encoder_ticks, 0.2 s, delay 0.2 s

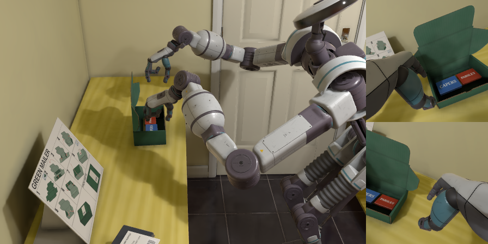R joints 62 57 -12 104 61 -73 26, 771 -425 970, 9 25 -97, 100 -2 9, 40, tips 21 17 153, 21 99 155, 9 54 93. L joints 93 24 -60 106 36 -86 71, 775 -80 948, 4 -25 -97, -100 -2 -4, 43, tips 21 -14 153, 21 -102 155, 9 -54 93. Torso joints 392. Base. Camera 765 1513 1902, -5 -85 -52, -100 7 -1
2748,2692,1911,3230,2746,1214,2341,40,21,17,153,21,99,155,9,54,93,3101,2316,1361,3256,2452,1064,2861,43,21,-14,153,21,-102,155,9,-54,93,392,0,0,2048

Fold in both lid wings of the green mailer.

2749,2692,1910,3229,2746,1214,2341,39,21,17,153,21,99,155,9,54,93,3086,2417,1398,3320,2484,1084,2826,43,21,-14,153,21,-101,155,9,-54,93,392,0,0,2048
